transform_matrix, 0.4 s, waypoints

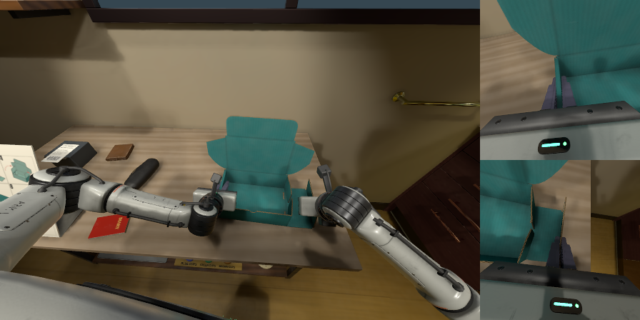R 464 -169 50, 49 -9 -87, 7 -99 14, 4. L 508 156 32, 82 7 -57, 8 -100 0, 9. Base. Head 12 45. Camera 147 16 548, 69 15 -71, 21 -98 0
right matrix: 0.868 0.065 0.492 0.464 0.126 -0.988 -0.091 -0.169 0.480 0.141 -0.866 0.050; gripper: 0.004
left matrix: 0.570 0.081 0.818 0.508 0.045 -0.997 0.067 0.156 0.820 -0.001 -0.572 0.032; gripper: 0.009
base: 0.000 0.000 0.000
head: 0.209 0.785

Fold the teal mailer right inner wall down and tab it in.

right matrix: 0.871 0.069 0.486 0.465 0.125 -0.989 -0.083 -0.167 0.474 0.133 -0.870 0.050; gripper: 0.001
left matrix: 0.546 0.090 0.833 0.511 0.048 -0.996 0.077 0.157 0.837 -0.002 -0.548 0.021
head: 0.208 0.784
